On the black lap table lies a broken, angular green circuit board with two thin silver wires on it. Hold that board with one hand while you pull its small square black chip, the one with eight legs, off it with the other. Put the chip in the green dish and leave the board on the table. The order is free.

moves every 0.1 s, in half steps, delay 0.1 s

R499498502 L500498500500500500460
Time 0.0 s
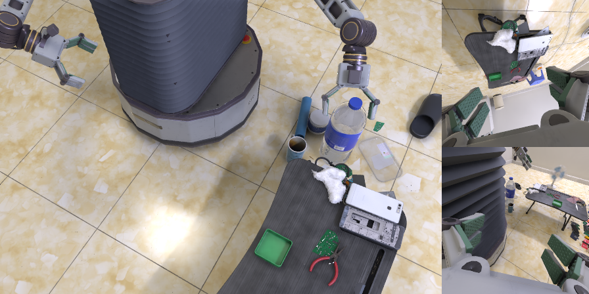C560 R404736455582556491481512403112e355719560 L588750416491564424598492481112e548704550

L500498496502504496460e500508491
L501502489504512488460e502518479
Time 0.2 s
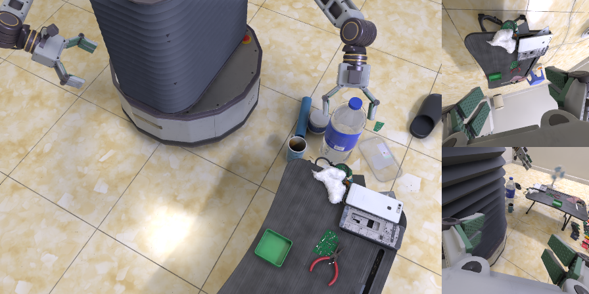C560 R404736455582556491481512403112e355719560 L588750416491565424598492481104e548704550

L501504480507520483460e518518471
L502508474509526478460e539506469
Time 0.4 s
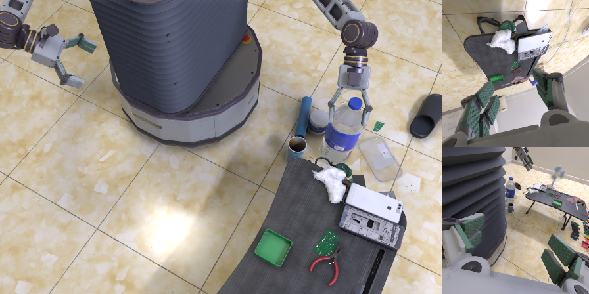C560 R404736455582556491481512403112e355719560 L588751414490566426596487475065e548706548

R502496501 L502510465510528476460
L499512459512528477469
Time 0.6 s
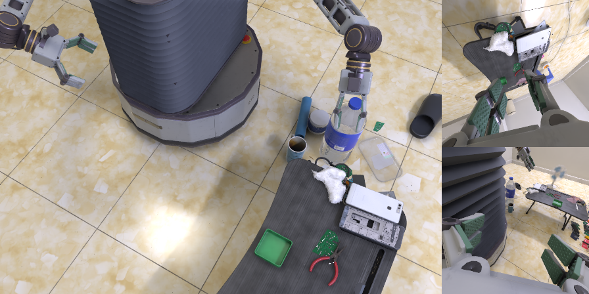C560 R404736455582556491481512403112e355719560 L588752411488570430591480465037e552707545

L496514453512526477500
L495514450510526476500
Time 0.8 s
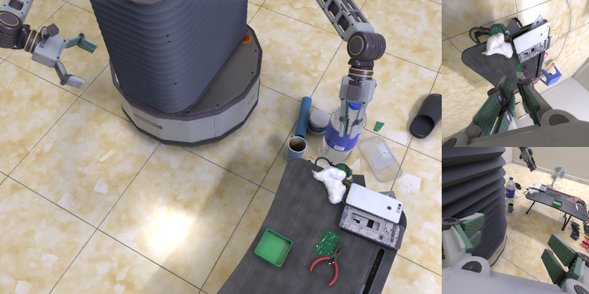C560 R404736455582556491481512403112e355719559 L588754406487574434585474454015e559706540

L496516448510528476500
L496518448511528474500
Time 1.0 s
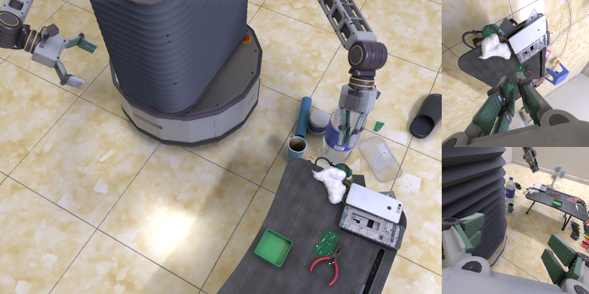C560 R404736455582556491481512403112e355719559 L587756400488578439577469445015e565706534

L495516445511528474500
L492516446510528476500
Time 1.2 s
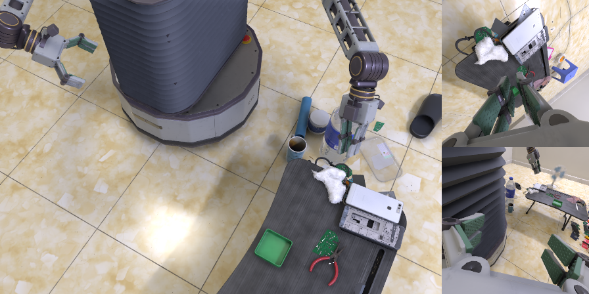C560 R404736455582556491481512403112e355719559 L587758394489582443568464436015e570705527

L492516446510528476500e543484430
L492516446510526476500e542482429
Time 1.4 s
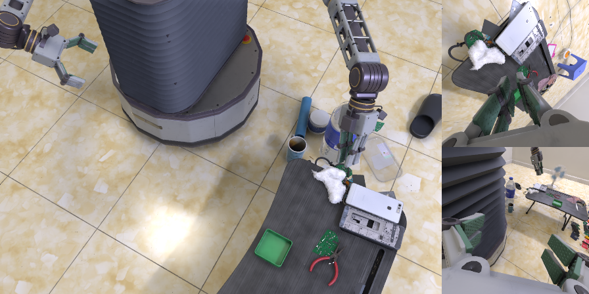C560 R404736455582556491481512403112e355719560 L586761388491585448557462427015e575705519

L492516446510526476500
L492516446510528476500
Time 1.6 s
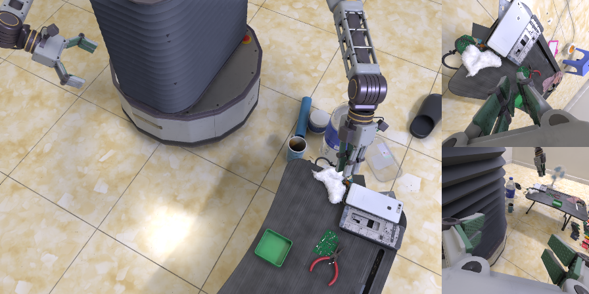C560 R404736455582556491481512403112e355719560 L585763382494588452546460421015e580703511

L492516446510528476500
L489518447510528476500
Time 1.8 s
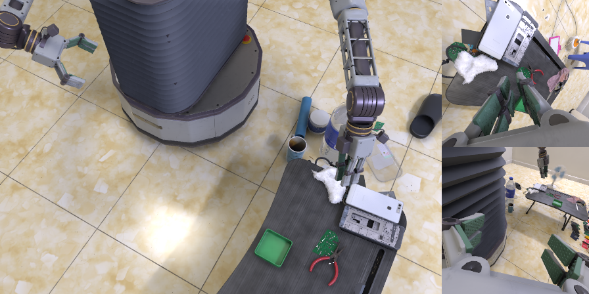C560 R404736455582556491481512403112e355719560 L585765376497590457533460415015e583701503

L489520447510528476500
L489520447509528475500e514476417
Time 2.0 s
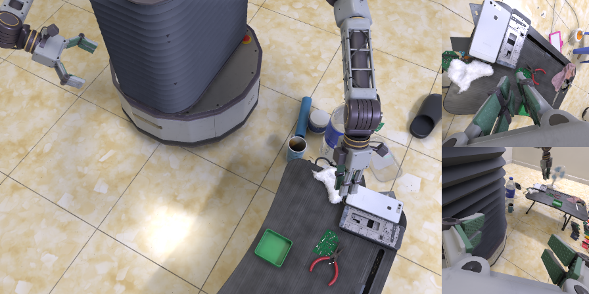C560 R404736455582556491481512403112e355719560 L583768369501592461520461410015e585699494

L489520447509528475500
L488522449510528476500
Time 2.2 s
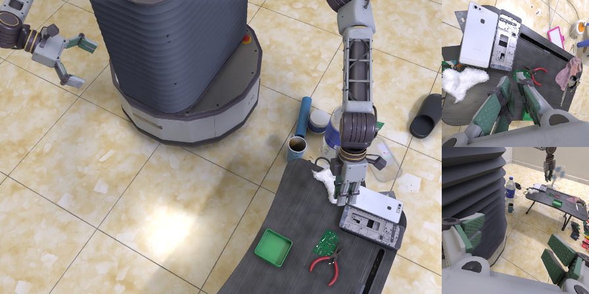C560 R404736455582556491481512403112e355719560 L582771363506593464507463407015e587697485

L488524449510526476500
L488526449510526476500
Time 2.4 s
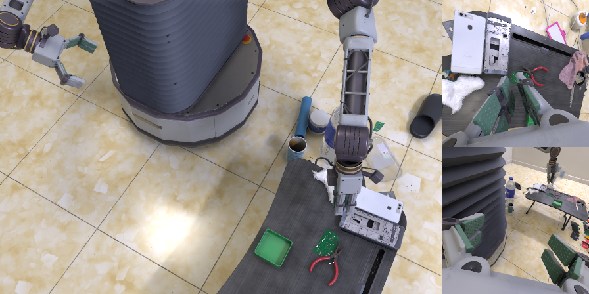C560 R404736455582556491481512403112e355719560 L581774358511594467494467406015e587695476

L488524453509526478500
L492524460508526480500
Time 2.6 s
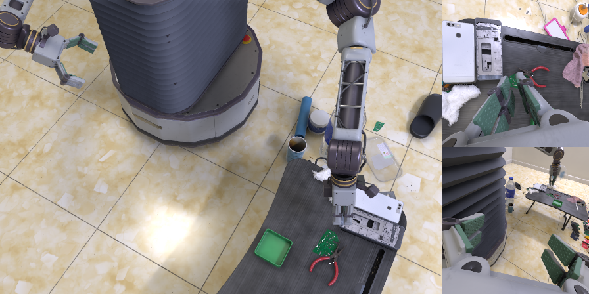C560 R404736455582556491481512403112e355719560 L580777352516594470482473406015e585693467

L492526464508526480500
L492528464509526478500
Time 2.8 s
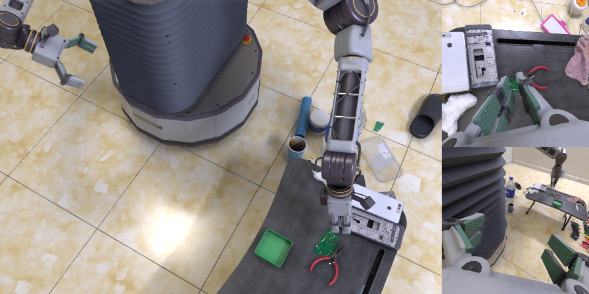C560 R404736455582556491481512403112e355719560 L580781347520594471471478407015e582693460

L491528466509526478500
L492528473509528478500
